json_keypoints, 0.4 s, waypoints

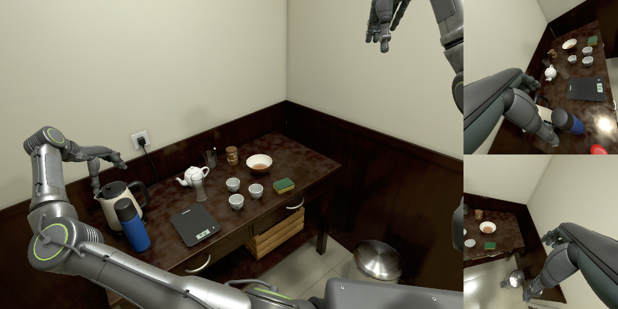R 711 15 744, 0 0 -100, 100 0 0, 114, tips 18 -13 147, 25 124 148, 5 125 149, -15 125 145, -33 123 122. L 506 864 396, 5 0 -100, -99 15 -4, 114, tips 18 13 147, 25 -124 148, 5 -124 149, -15 -125 145, -33 -123 122. Camera -99 237 904, 81 23 -54, 20 -97 -11
{"right": {"points": [710.8, 15.6, 863.6, 643.4, 15.3, 743.8, 777.6, 15.3, 743.4], "thumb": [17.7, -12.7, 147.0], "index": [25.1, 124.1, 148.4], "middle": [4.7, 124.6, 149.1], "ring": [-14.9, 125.1, 144.7], "little": [-33.4, 122.9, 122.4]}, "left": {"points": [501.0, 863.6, 515.5, 440.2, 873.6, 392.6, 572.8, 854.0, 398.6], "thumb": [17.9, 12.6, 147.0], "index": [25.1, -124.1, 148.4], "middle": [4.8, -124.5, 149.1], "ring": [-14.9, -125.1, 144.7], "little": [-33.3, -123.0, 122.4]}}

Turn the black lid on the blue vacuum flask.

{"right": {"points": [710.0, 15.1, 863.8, 642.8, 14.9, 743.9, 777.0, 14.9, 743.7]}, "left": {"points": [515.1, 871.6, 441.3, 449.2, 882.6, 321.1, 581.5, 859.9, 321.4]}}
